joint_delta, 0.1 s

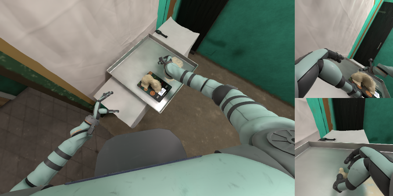R joints 48 36 -53 69 153 50 -42, 677 -223 593, 61 44 -66, 57 -82 -2, 19, tips 13 17 90, 14 60 91, 5 37 62. L joints -3 40 -34 113 18 17 68, 376 104 691, 23 -96 -18, -96 -19 -20, 81, tips 13 10 103, 18 -89 104, 3 -89 105. Torso joints 134. Camera 200 -12 1211, 31 -10 -94, -16 -99 5

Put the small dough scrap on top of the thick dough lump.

R502486502470492484512499t501501500i500501500m500500501 L500500500500500501500500
